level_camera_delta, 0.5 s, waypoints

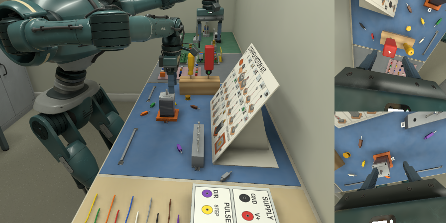R 4 362 850, -1 100 -1, -13 -1 -99, 69. L 174 252 1116, 1 100 0, -100 1 10, 70. Base. Camera 516, -2 48 88, 100 5 0

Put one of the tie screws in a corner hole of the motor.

R574515360 L500500500
